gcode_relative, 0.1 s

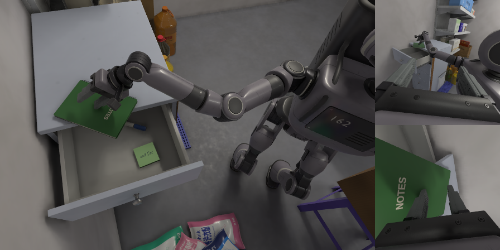R 470 -789 205, 43 -64 -64, 37 -52 77, 44. L 359 98 386, -16 -99 -7, -98 16 -6, 94. Camera 698 -406 767, -46 -13 -88, -43 90 9

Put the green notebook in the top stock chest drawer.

T1 G91 G1 X0.0 Y0.0 Z0.0 A0.0 B0.0 C0.0 S45.4
